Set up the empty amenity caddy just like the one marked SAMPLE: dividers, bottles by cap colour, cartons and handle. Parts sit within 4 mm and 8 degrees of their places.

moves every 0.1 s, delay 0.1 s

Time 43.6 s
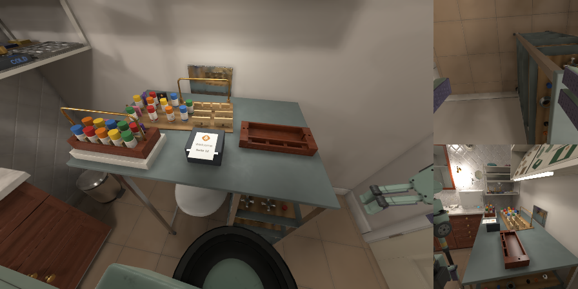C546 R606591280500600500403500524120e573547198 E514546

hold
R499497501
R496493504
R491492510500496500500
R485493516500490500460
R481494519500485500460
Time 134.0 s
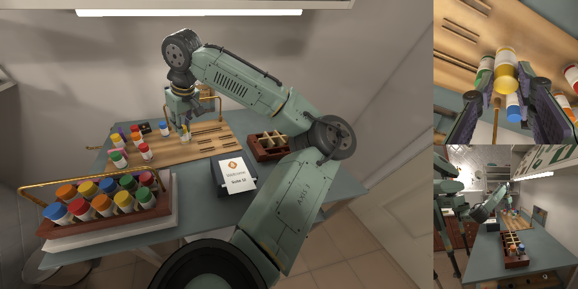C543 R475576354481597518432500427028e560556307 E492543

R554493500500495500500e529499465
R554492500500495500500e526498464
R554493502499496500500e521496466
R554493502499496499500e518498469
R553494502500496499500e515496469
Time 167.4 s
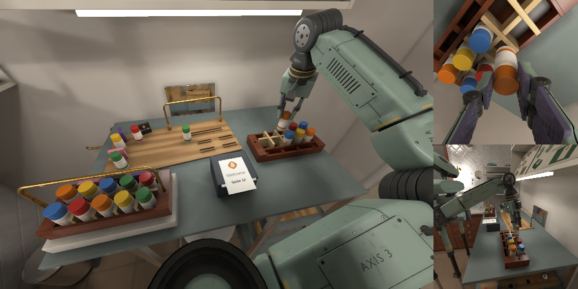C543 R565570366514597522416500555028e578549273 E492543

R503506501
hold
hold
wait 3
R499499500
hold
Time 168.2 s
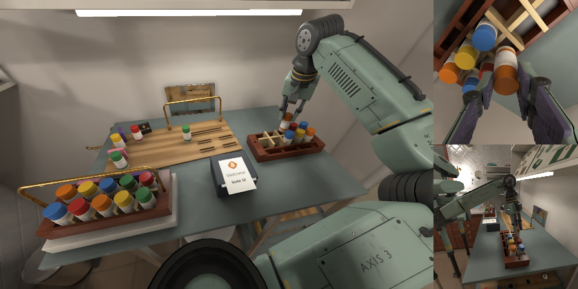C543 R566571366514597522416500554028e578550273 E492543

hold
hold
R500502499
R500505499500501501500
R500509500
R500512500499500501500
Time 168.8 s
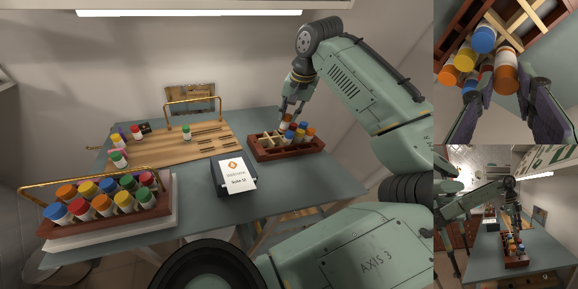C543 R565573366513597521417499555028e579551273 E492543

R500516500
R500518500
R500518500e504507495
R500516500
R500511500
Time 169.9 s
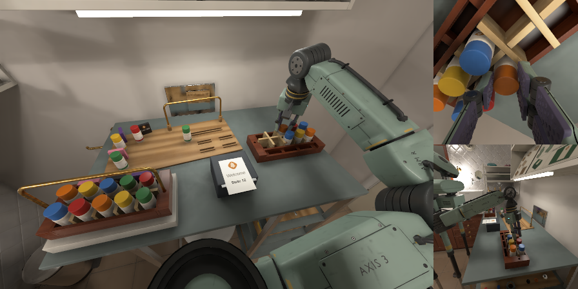C543 R566585366513597521416499555028e581557272 E492543

hold
hold
hold
hold
R500495500
R500489500
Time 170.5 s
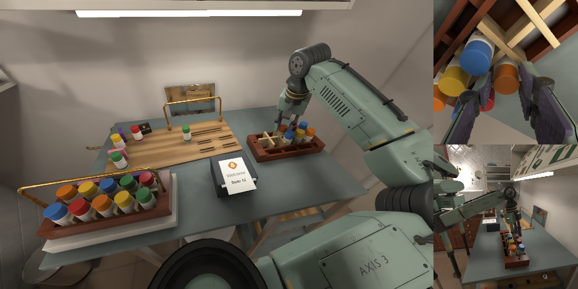C543 R566584366513597521416499555033e581557272 E492543

R499483500
R496480500
R487484500500498500500e495489504
R477493500500496500500e496493505
R466497500499491500500e496496508
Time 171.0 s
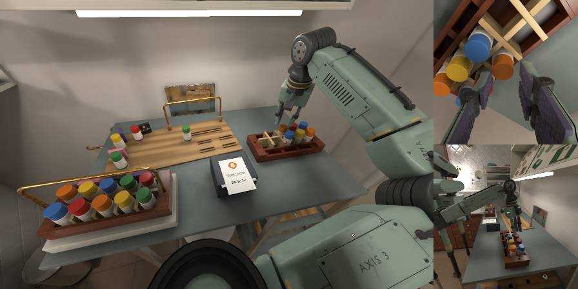C543 R562576366512597521415499553033e579552274 E492543

R459499500498486500506e496500511
R457500500498483500500e495500513
R457500500499482501500e495501514
R456499500499482501500e493500517
R453498500499482501500e492500518
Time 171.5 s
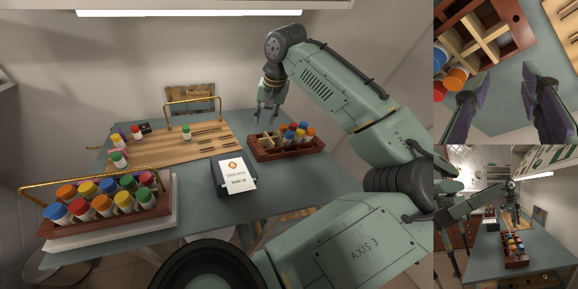C543 R540576366506597522404500528039e576552281 E492543

R452498500499482501500e490499520
R451499500500482501500e489499521
R450500500500482501500e487500523
R449500500500482501500e486500524
R449499500501481501500e484500525
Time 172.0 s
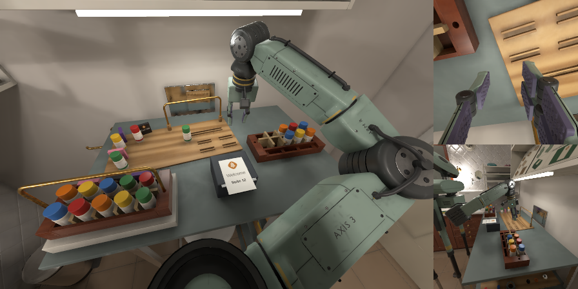C543 R513575366498598521400500494039e569551293 E492543

R452499500501482501500e484500523
R454500500501482501500e483501523
R456500500502482501500e483502522
R457500500502482501500e482501521
R460500500502483500500e481500520
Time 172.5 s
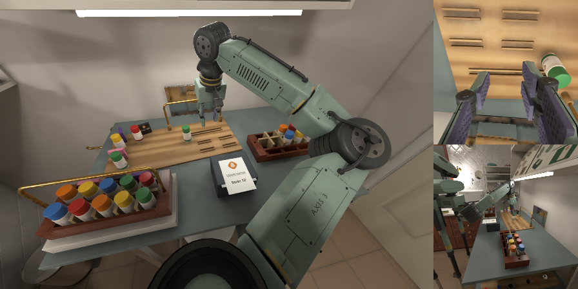C543 R488575366490597522408499461039e560551305 E492543

R461500500502486500500e481500519
R465500500502490501500e482499516
R475503500501494501500e487499511
R487505500
R495504500
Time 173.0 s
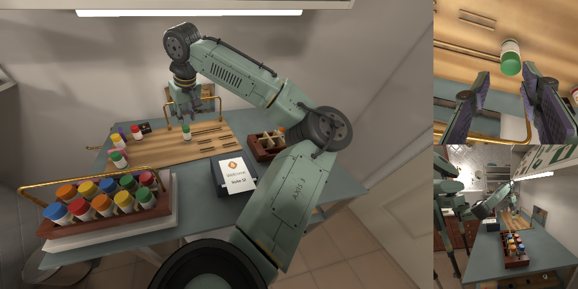C543 R470575366486597522417500444039e552551313 E492543

hold
R500500500
hold
R500501500
R500503500
R500506501
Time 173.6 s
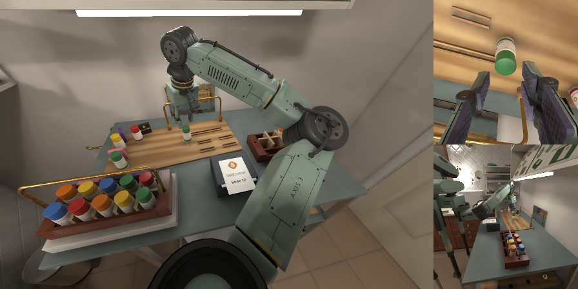C543 R469577366485596522417500444039e552551313 E492543

R500510501
R500514500
R500515499
R500515500500500500485
R500512500
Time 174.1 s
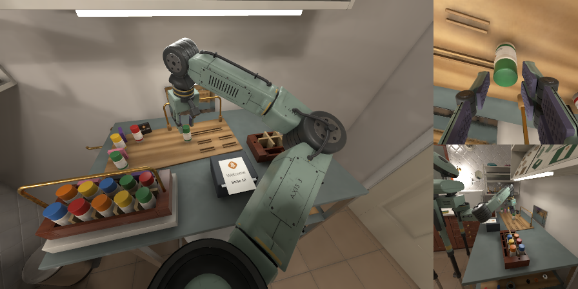C543 R469584366485596522417500444039e553555313 E492543

R500508500
hold
hold
hold
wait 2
R500496500
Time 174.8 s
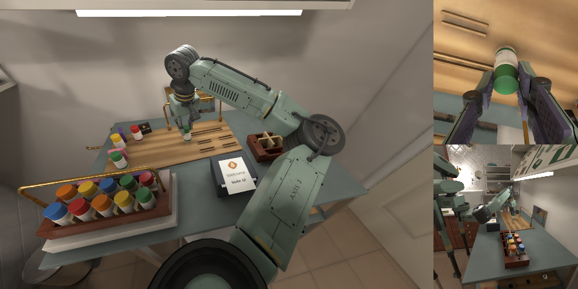C543 R469585366485596522417500444028e554556313 E492543

R501490500
R507486499e502491495
R515486498
R528488496500497500500
R540491494499494500500
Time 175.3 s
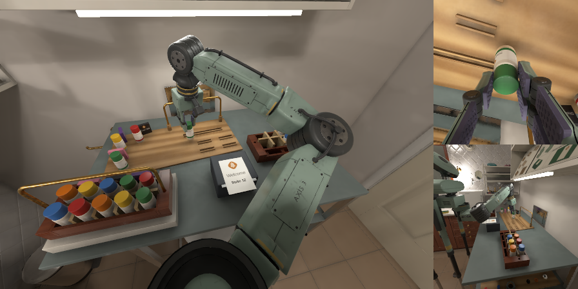C543 R476579365485596522418500442028e557555310 E492543

R548492493499491500500e527508474
R551491493499490499500e527496466
R552490493500490499500e525497466
R551490493500491499500e522496466
R551492493499491500500e519494466
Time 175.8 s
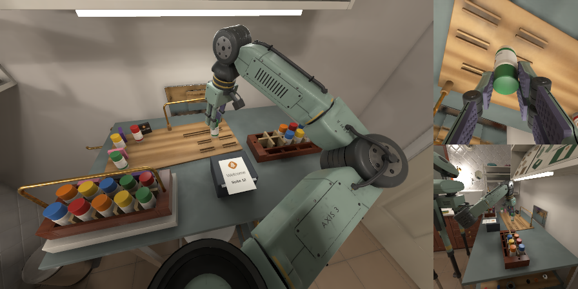C543 R503574361482597518430500429028e571556293 E492543

R552492493499491499500e516497469
R552492492500491499500e514496468
R553492492500491500500e512494468
R553493493500491500500e509491469
R552495493500490500500e507496476
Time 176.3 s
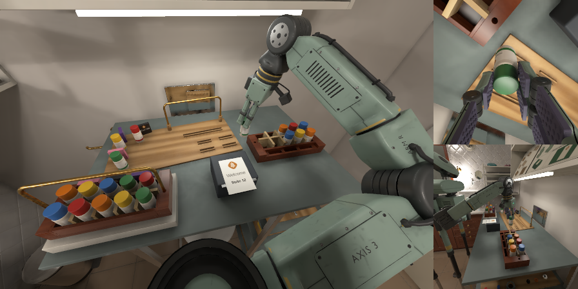C543 R532570357479597515443500418028e579553275 E492543

R551496493500489500500e505496479
R549497493500490499500e503494482
R543498494500493499500e503498485
R532501496501496500500e503502492
R519506498500498500500
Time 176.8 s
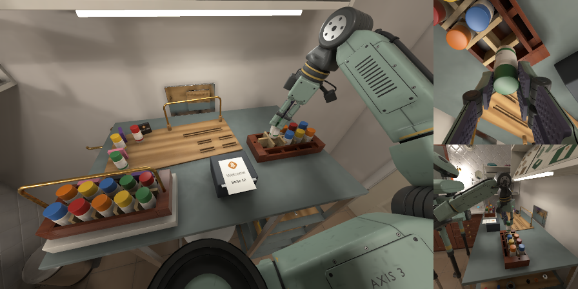C543 R555569353476596512456500410028e581552267 E492543

R509509499
R502506500500500499500
R500502500
hold
hold
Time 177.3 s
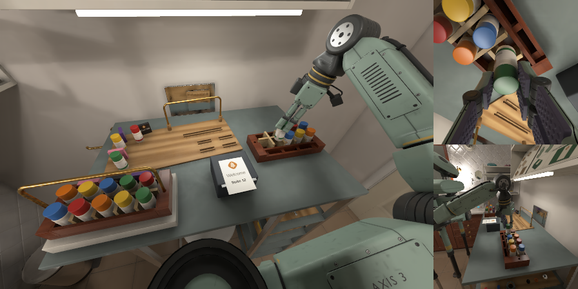C543 R558571353477597511456500410028e581554266 E492543

R500502500500500501500e500499497
R501505500501500502500e501499494
R501509500501500502500e501498493
R500512500e501498493
R500516500e502503495
R500518500
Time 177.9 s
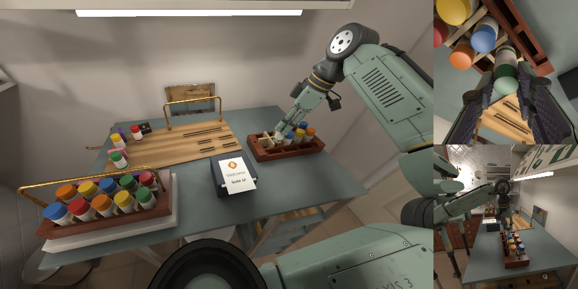C543 R558576353475596512456500410028e582553263 E492543

R500518500
R500515500
R500511500
R500508500
hold
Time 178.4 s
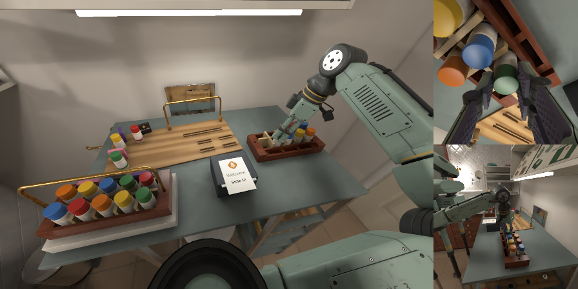C543 R558584353475596512456500410028e584558262 E492543

hold
R500501500500500500510
R500501500500500500505
hold
hold
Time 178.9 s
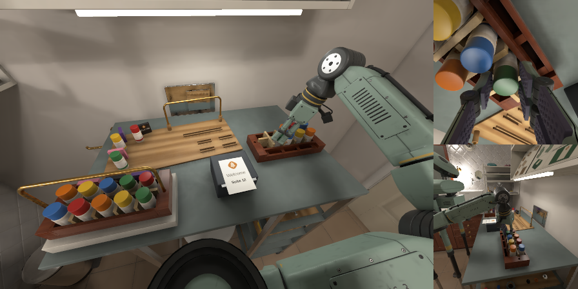C543 R558584353475596512456500410034e584558262 E492543

hold
hold
R500493500
R500487500
R498482500e496487504
R494482499e496486503
